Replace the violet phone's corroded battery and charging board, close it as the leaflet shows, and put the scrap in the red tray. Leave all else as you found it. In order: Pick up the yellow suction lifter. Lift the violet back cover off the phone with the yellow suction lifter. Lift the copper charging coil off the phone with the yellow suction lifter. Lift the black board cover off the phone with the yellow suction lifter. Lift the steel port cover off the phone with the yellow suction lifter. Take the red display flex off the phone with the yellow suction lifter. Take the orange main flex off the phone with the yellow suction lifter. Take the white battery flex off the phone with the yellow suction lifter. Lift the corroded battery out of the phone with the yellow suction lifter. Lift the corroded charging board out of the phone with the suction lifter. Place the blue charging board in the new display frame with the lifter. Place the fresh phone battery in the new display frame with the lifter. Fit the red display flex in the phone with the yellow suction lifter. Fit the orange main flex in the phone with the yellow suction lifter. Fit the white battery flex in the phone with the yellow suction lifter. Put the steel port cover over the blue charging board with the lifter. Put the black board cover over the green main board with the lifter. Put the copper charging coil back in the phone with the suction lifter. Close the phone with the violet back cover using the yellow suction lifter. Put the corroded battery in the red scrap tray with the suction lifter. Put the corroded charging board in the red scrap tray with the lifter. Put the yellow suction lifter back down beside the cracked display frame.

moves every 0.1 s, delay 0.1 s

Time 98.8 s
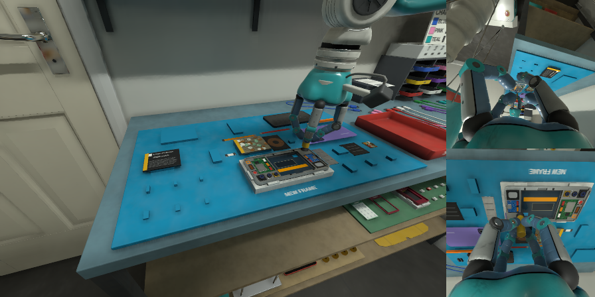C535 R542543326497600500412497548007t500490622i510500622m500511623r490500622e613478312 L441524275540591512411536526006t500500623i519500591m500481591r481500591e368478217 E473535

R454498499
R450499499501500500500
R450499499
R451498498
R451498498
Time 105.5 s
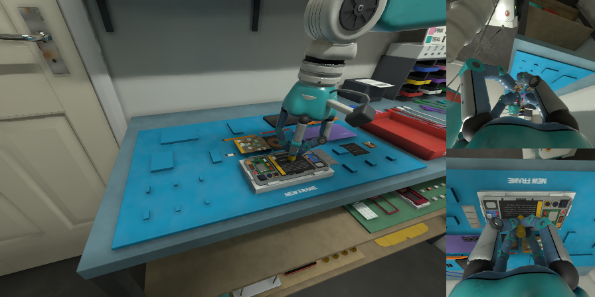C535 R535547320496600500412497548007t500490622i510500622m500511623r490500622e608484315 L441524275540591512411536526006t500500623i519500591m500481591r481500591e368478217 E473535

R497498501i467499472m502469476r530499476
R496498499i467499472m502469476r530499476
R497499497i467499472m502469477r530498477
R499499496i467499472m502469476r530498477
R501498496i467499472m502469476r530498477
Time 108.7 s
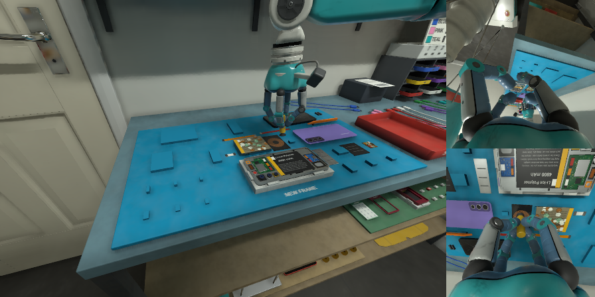C535 R535544345509599493413512548007t500490622i510500622m500511623r490500622e597484321 L441524275540591512411536526006t500500623i519500591m500481591r481500591e368478217 E473535

R507506535505500509500t501523484i467498472m502470477r530498477
R505510523504500506500t501523484i467498472m502470477r530498477
R502506510503500504500t501523484i467498472m502470477r530498477
R501501502t501523484i467498472m502470477r530498477
Rt501523484i467498472m502470477r530498477
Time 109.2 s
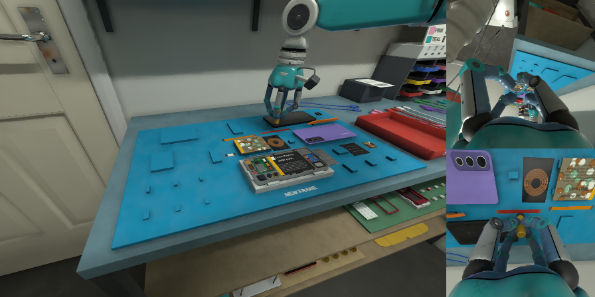C535 R538547362495600500412495548007t500490622i510500622m500511623r490500622e599486320 L441524275540591512411536526006t500500623i519500591m500481591r481500591e368478217 E473535

Rt501523484i467498472m502470477r530498477
R500499499t501523484i467498472m502470477r530498477
R501504499500500499500t501523484i467498472m502470477r530498477
R501509498500499498500t501523484i467498471m502470477r530498477
R501509498500499498500i467498471m502470477r530498477
R500507499i467498471m502470477r530498477
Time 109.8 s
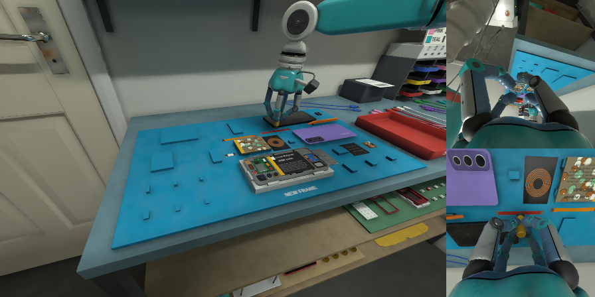C535 R539550362496600501412496548007t500490622i510500622m500511623r490500622e599487320 L441524275540591512411536526006t500500623i519500591m500481591r481500591e368478217 E473535

R500505499i467498471m502470477r530498477e498499501
R501503499i467498471m502470477r530498477e499498501
Rt501523484i467498472m502470478r530498477
Rt501523484i467498472m502470478r530498477
R501500499t501523484i467498472m502470478r530498477
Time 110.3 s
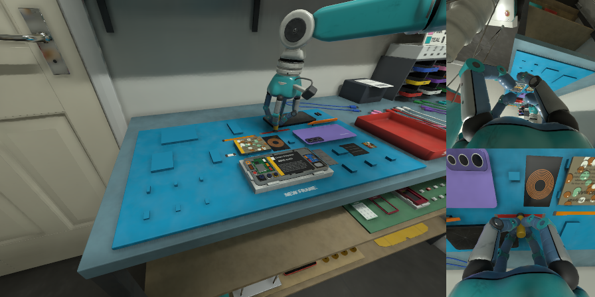C535 R539552362497600501412497547007t500490622i510500622m500511623r490500622e598487320 L441524275540591512411536526006t500500623i519500591m500481591r481500591e368478217 E473535

R501498499i467498471m502470477r530498477
R501496499i467498471m502470477r530498477
R501492499t501523483i467498471m502470477r530498477
R500488500t501523483i467498471m502470477r530498477
R500487500t501523483i467498471m502470477r530498477
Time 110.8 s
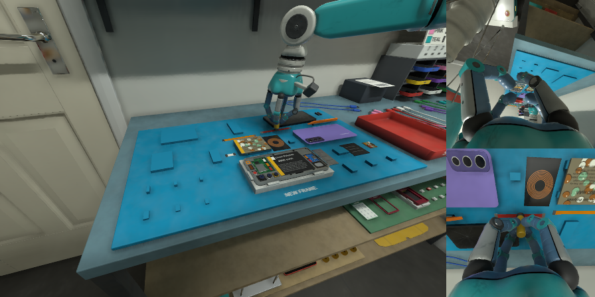C535 R539550362497600501412497547007t500490622i510500622m500511623r490500622e598486320 L441524275540591512411536526006t500500623i519500591m500481591r481500591e368478217 E473535

Ri467498471m502470477r530498477
R500496499i467498471m502470477r530498477
Ri467498471m502470477r530498477
Ri467498471m502470477r530498477
R501497499i467498471m502470477r530498477
R501491498i467498471m502470477r530498477
